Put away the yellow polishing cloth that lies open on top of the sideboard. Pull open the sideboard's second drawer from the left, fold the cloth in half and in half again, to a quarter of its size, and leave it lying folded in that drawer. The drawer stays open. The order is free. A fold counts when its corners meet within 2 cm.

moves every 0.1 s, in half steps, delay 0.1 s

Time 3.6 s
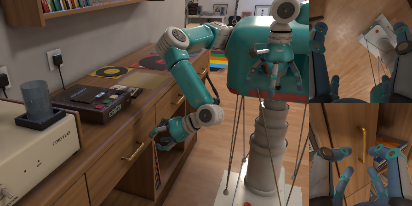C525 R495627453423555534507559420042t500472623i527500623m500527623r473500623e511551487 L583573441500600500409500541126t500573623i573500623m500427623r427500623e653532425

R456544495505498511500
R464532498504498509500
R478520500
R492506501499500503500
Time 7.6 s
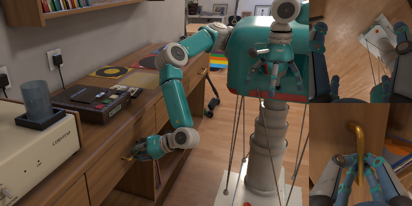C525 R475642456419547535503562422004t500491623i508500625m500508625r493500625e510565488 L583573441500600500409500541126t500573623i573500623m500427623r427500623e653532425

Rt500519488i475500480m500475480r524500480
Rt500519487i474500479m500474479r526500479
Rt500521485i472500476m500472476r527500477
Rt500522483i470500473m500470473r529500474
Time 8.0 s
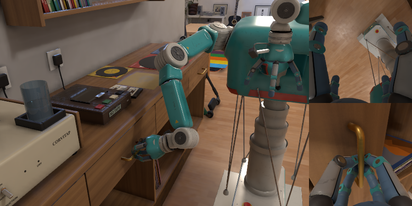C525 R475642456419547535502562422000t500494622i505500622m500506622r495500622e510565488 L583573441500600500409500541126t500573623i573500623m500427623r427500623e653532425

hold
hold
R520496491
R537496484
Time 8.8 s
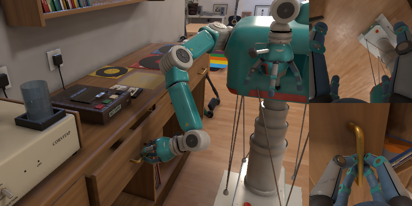C525 R485642452419546535502562422001t500492623i506500623m500506623r494500623e514567485 L582573441500600500409500541126t500573623i573500623m500427623r427500623e653532425

R600496458495498489500m500469473r530500473e550502468
R600494460492500482500t500521484e539496475
R600494460491500478500t500521484r529500474e536496478
R598494461491498480500e537496480
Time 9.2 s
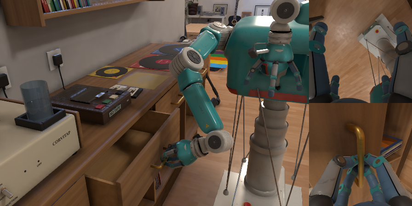C525 R503642444423554533507559420000t500494622i505500622m500505622r496500622e523567479 L582573441500600500409500541126t500573623i573500623m500427623r427500623e653532425

R600496460490498481500
R600496460491500480500
R599496462491500480500
R597496463491498480500
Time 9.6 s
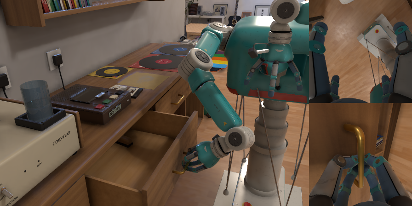C525 R521643436431566530515553417000t500494622i505500622m500505622r496500622e530568475 L582573441500600500409500541126t500573623i573500623m500427623r427500623e653532425

R588496467492498482500
R578496474494498485500
R561496481495500489500
R547496487496500491500
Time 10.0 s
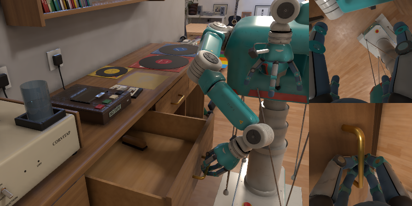C525 R535643430439574526521547414000t500494622i505500622m500505622r496500622e538569473 L582573441500600500409500541126t500573623i573500623m500427623r427500623e653532425

R532496493
hold
hold
hold
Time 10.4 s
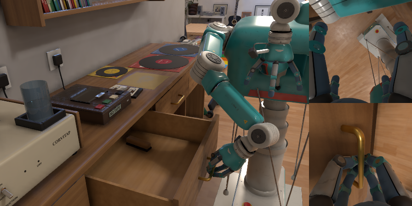C525 R538643428441576526521546414000t500494622i505500622m500505622r496500622e540569472 L582573441500600500409500541126t500573623i573500623m500427623r427500623e653532425

R501496502500500500500
hold
Ri470500474
hold
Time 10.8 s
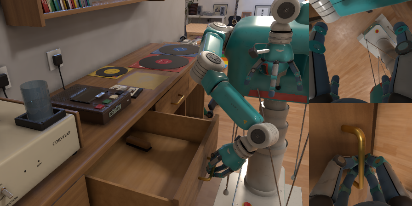C525 R538643429441576526521546414000t500494622i505500622m500506622r496500621e540569472 L583573441500600500409500541126t500573623i573500623m500427623r427500623e653532425

R501496502
hold
Rm500470474
Rm500471474r528500475
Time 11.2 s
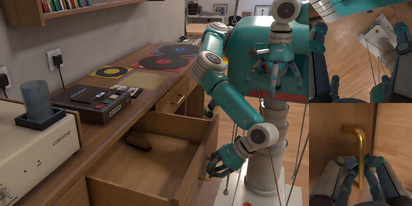C525 R538643429441576526521546414000t500494622i505500622m500506622r496500621e540569472 L583573441500600500409500541126t500573623i573500623m500427623r427500623e653532425

Rt500513491i480500484m500480484r519500485
Rt500501498i497500497m500497497r502500497
Rt500490501i510500501m500510501r489500501
Rt500483500i518500501m500518501r481500501
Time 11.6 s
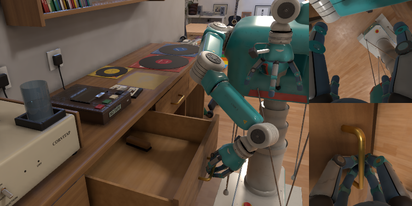C525 R538643429441576526521546414002t500492622i506500622m500507622r494500621e540569472 L583573441500600500409500541126t500573623i573500623m500427623r427500623e653532425

Rt500478501i525500501m500524501r474500502
Rt500476501i527500501m500526501r473500502
Ri519500500
Ri511500500m500511500r489500500
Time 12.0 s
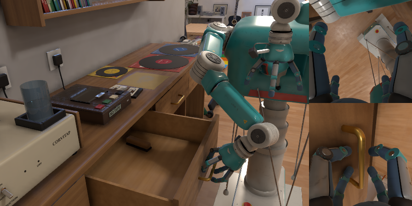C525 R538643428441576526522546414048t500470623i531500623m500531623r470500623e540569472 L583573441500600500409500541126t500573623i573500623m500427623r427500623e653532425

Rt500493501i504500500r493500500
Rt500494501m500501500r494500500
Rt500493501
Rr494500500
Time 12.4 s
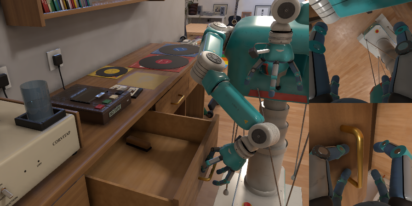C525 R539643428441576526522546414059t500466623i537500623m500538623r465500623e540569472 L583573441500600500409500541126t500573623i573500623m500427623r427500623e653532425

Ri499500500m500499500
Rt500493501
Rt500493501r495500501
Rt500492501
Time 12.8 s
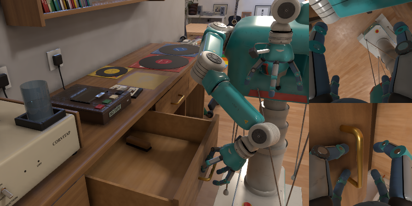C525 R539643428441577525522546414059t500465623i537500623m500537623r464500622e540569472 L583573441500600500409500541126t500573623i573500623m500427623r427500623e653532425

hold
R494498502500500500500e492508506
Rt500492502e490516507
R495496504r496500501e488520507
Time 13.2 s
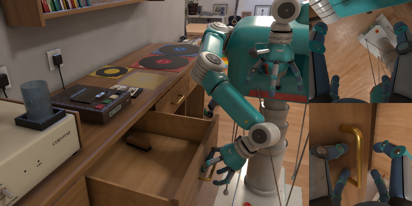C525 R539643428441577525522545414060t500464623i537500623m500537623r463500623e540570472 L583573441500600500409500541126t500573623i573500623m500427623r427500623e653532425

R505488502e497510503
R521476498t500492501
R531466491r500500501
R532464489t500502500r503500500
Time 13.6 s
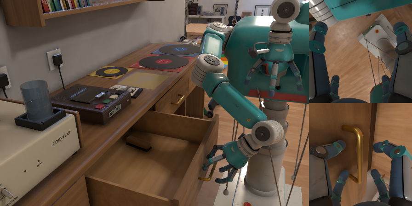C525 R542640428441576526522546414067t500457624i537500623m500537623r460500624e540572473 L583573441500600500409500541126t500573623i573500623m500427623r427500623e653531425

R525468492t500506499
R519474494r503500499
R512484497t500504499
hold
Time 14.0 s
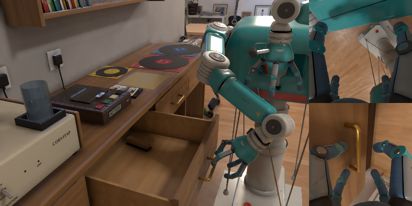C525 R547634426441577525522545414062t500462623i537500623m500537623r463500624e544569471 L583573441500600500409500541126t500573623i573500623m500427623r427500623e653532425

hold
hold
R501492502 L501492502
R501484502e497496503 L501486502e501490502
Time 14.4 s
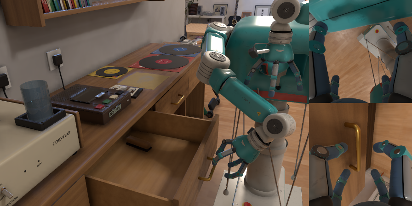C525 R547634425441577526522546414061t500463623i537500623m500537623r463500623e544569471 L583573441500600500409500541126t500573623i573500623m500427623r427500623e653532425

R500474500e499492507 L501476502e502480504
R498468501e501486508 L501468502e502472504
R501462502e504480509 L502460504e502466504
R501454502e503472507 L501452502e500460506
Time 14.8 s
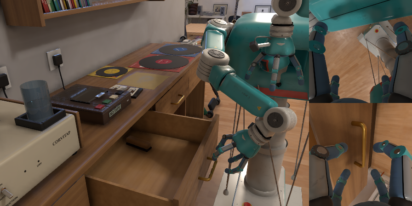C525 R547628425441577525522545414061t500463623i537500623m500537623r463500623e544567472 L583567441500600500409500541126t500573623i573500623m500427623r427500623e653528426

R501452502e501470508 L501452502498500501500e500460506
R501456502e503472507 L501456502e502462506
R501462502e507472506 L501462502e502466504
R501462502e507470506 L501464502e502466504
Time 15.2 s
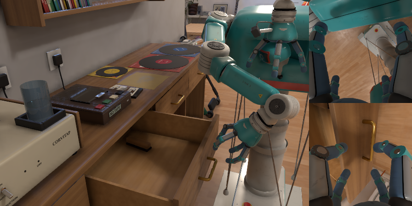C525 R547619425441577525522545414061t500463623i537500623m500537623r463500623e545561473 L583558441499600499409500541126t500573623i573500623m500427623r427500623e653519427

R501458502498500501500e505468507 L501460502e502462504
R501456502e507466506 L501456502e502458504
R501456502e509462505 L501454502e502456504
R503452501e508462503 L501452502e502456504
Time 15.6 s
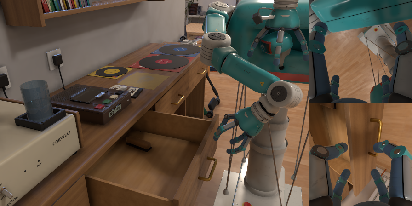C525 R547610425441577525521545413061t500463623i537500623m500537623r463500623e546553474 L583549441499600499409500541126t500573623i573500623m500427623r427500623e653510428

R501454502e506464504 L501454502e502458504
R501454502e506462504 L501454502e502458504
R501456502e506462504 L501456502e502458504
R501456502e506464504 L501456502e502458504
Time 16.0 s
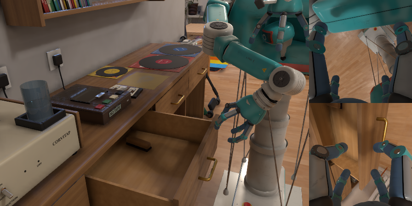C525 R547601425441577525522545413061t500463623i537500623m500537623r463500623e547545475 L583540441499600499409500541126t500573623i573500623m500427623r427500623e654501429

R501458502e506464504 L501458502e501458502
R501456502e506462504 L501456502e501458502
R501454502e506462504 L503454501e501458502
R501452502e505460502 L501452502e501456502
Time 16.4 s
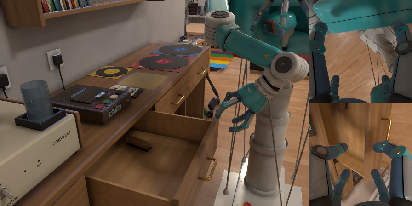C525 R547592425441577525522545413061t500463623i537500623m500537623r463500623e549537476 L583531441499600499409500541126t500573623i573500623m500427623r427500623e654492430

R501454502e505460502 L501454502e501456502
R501456502e505462502 L501456502e501458502
R501454502e505462502 L500452500e501456502
R501452502e505462502 L501452502e499456503
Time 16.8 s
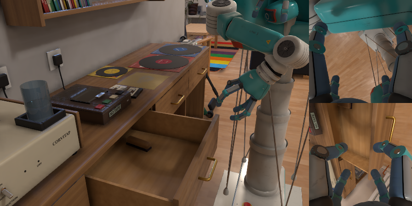C525 R547583425441577525522545413061t500463623i537500623m500537623r463500623e550528477 L583522441499600499409500541126t500573623i573500623m500427623r427500623e654482431

R501450502e505462502 L501452502e501456502
R501452502502500499500e505462502 L501454502e501456502
R501458502e505466502 L501458502502500499500e501460502
R501460502e503468503 L501460502e500464500
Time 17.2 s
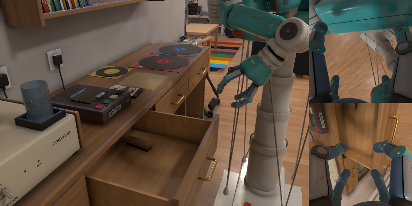C525 R547573425441577525522545414061t500463623i537500623m500537623r463500623e551520477 L583512441499600499409500541126t500573623i573500623m500427623r427500623e654473431

R501462502e503468503 L501460502e500464500
R501464502e505470502 L501464502e501466497
R501472502e506478504 L502474504e501470497
R501482502e506490504 L502484504e501482497
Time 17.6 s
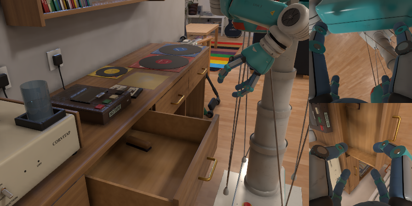C525 R547566425441577526522546414061t500463623i537500623m500537623r463500623e551513478 L583504441500600500409500541126t500573623i573500623m500427623r427500623e654465431

hold
hold
L501494502
hold
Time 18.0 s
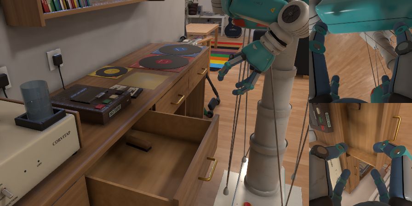C525 R547565425441577526522546414061t500463623i537500623m500537623r463500623e552512478 L583504441500600500409500541126t500573623i573500623m500427623r427500623e654463431

hold
R491500521498496496500t500496500i504500500m500504500r496500500e455504511
R481506543500492494500t500488500i513500500m500512500r487500500e413506526
R467512570501490491500t500480500i521500500m500520500r479500500e386506539 L499498503
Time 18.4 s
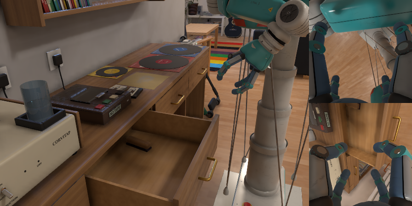C525 R546565428442578524524545414064t500461623i538500623m500538623r462500623e549512479 L583503441500600500409500541126t500573623i573500623m500427623r427500623e654462431

R460514586500488489500t500474500i526500500m500525500r474500500e378496549
R459516598499488487500t500482499e379480558
R457518603500486485500t500489499e387476567
R455520604500486485500e400488577
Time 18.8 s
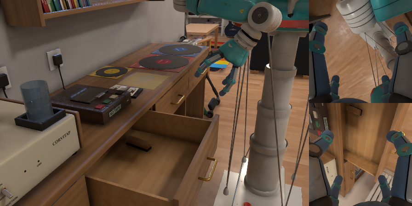C525 R537569446446582518536542416114t500436623i563500624m500563624r437500624e523511489 L583503441500600500409500541126t500573623i573500623m500427623r427500623e654462431

R455520604500486485500t500498500
R456520601500486485500t500500501
R456520601500486485500
R456518601501486487500
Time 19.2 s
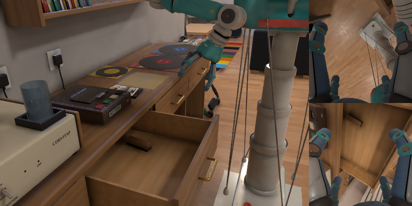C525 R527575468454588513549537421118t500434623i566500623m500565624r434500623e503509507 L583503441500600500409500541126t500573623i573500623m500427623r427500623e654462431

R454518602501486487500t500501500
R454520602500486485500
R454522602500486485500
R456520601499486487500
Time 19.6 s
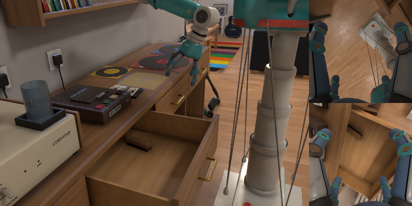C525 R517579490463593508561531427117t500435624i566500623m500565624r434500623e490506530 L583503441500600500409500541126t500573623i573500623m500427623r427500623e654462431

R456520601499486487500
R454520602500486485500
R452520603500486485500
R454520602500486485500
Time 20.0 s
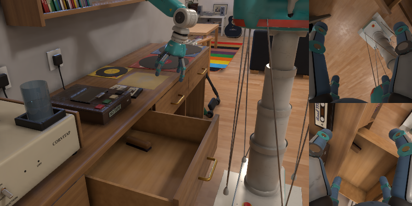C525 R507584511472596505571524434117t500435624i566500623m500565624r434500623e485497555 L583503441500600500409500541126t500573623i573500623m500427623r427500623e654462431

R456520601498484486500
R454520602498486486500
R453522600499486487500
R455522599501486487500
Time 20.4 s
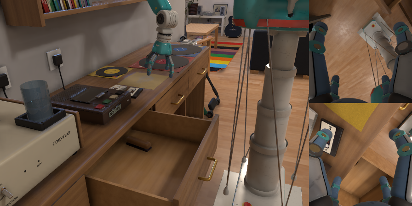C525 R497589533482598502580516442117t500435624i566500623m500565624r434500623e488483574 L583503441500600500409500541126t500573623i573500623m500427623r427500623e654462431

R455520599500486485500
R455520599499486483500
R456522597498484486500
R464520578499484487500
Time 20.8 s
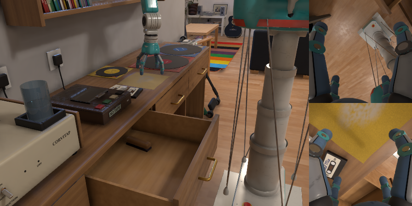C525 R488594554493600501587506451117t500435624i566500623m500565624r434500623e492475582 L583503441500600500409500541126t500573623i573500623m500427623r427500623e654462431

R471518556499488487500
R476524541499492492500
R478532535
R479538528
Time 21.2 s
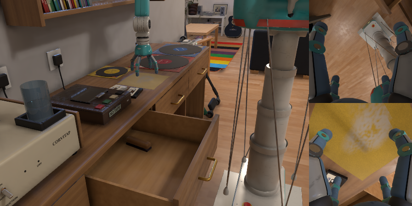C525 R481599566500600500591500458117t500435624i566500623m500565624r434500623e492476583 L583503441500600500409500541126t500573623i573500623m500427623r427500623e654462431

R480540524
R483538516
R486534508
R493520503e495520487
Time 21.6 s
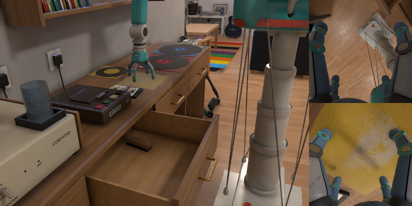C525 R477608570500600500591500458117t500435624i566500623m500565624r434500623e491483582 L583503441500600500409500541126t500573623i573500623m500427623r427500623e654462431

R497506503
hold
R501496502
hold
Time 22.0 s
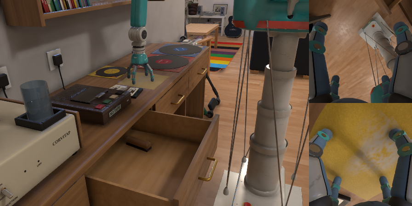C525 R476610571500600500591500458117t500435623i566500623m500565624r434500623e490486580 L583503441500600500409500541126t500573623i573500623m500427623r427500623e654463431

R502504499
R500510500
R500508500
hold
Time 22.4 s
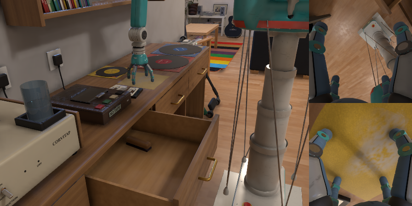C525 R476611571500600500591500458118t500435623i566500623m500565623r434500623e490487580 L583503441500600500409500541126t500573623i573500623m500427623r427500623e654463431

R501506502
R501504502m500501500
Rt500499500
R503504501
R516504496
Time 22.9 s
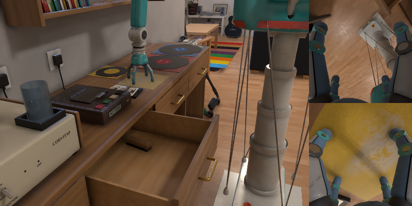C525 R476611571500600500591500458118t500435623i566500623m500566623r434500623e490487580 L583503441500600500409500541126t500573623i573500623m500427623r427500623e654463431

R530504489500498500500
R541504483i499500500
R542502482500498500500m500502499
R543502484500498500500
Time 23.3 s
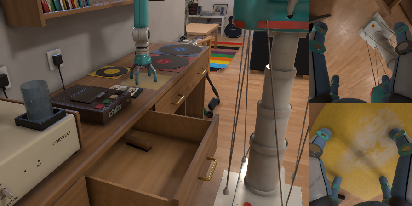C525 R481611569500600500591500459118t500434623i566500623m500565624r434500623e490486579 L583503441500600500409500541126t500573623i573500623m500427623r427500623e654463431

R543502484500498500500
R541502485500498500500t500501499
R535502485
R522502491r501500500
